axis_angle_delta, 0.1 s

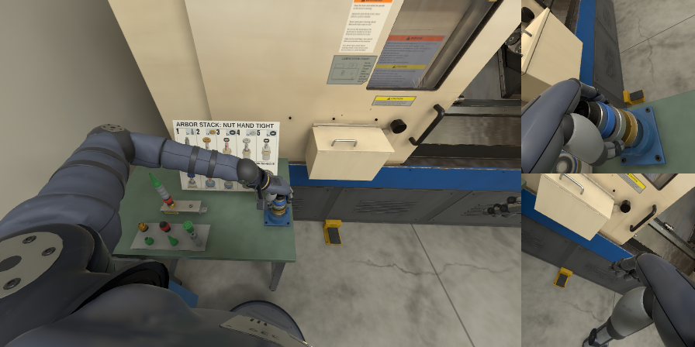R 425 -358 344, 0 0 -100, 98 17 0, 96, tips 15 -12 123, 21 106 124, 4 106 125, -13 107 122, -28 104 102. L 479 103 105, 1 -1 -100, -61 79 -1, 42, tips 15 -19 124, 22 -75 125, 4 -77 126, -13 -69 121, -28 -71 109. Base. Head 22 50. Camera 125 29 698, 59 24 -77, 37 -93 0

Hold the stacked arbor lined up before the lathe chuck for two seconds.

right position: -0.2 -0.1 0.0; rotation: 0.20 -0.98 -0.09 0.1; thumb: 0.0 0.0 0.0; ring: 0.0 0.0 0.0; little: 0.0 0.0 0.0
left position: -0.1 -0.1 2.8; rotation: -0.43 -0.86 -0.27 0.2; gripper: 2.8; thumb: 0.4 -3.7 -1.3; index: -0.1 2.3 -0.6; middle: 0.1 1.4 -0.4; ring: 0.0 0.0 0.0; little: 0.0 0.0 0.0
base: 0.0 0.0 0.0
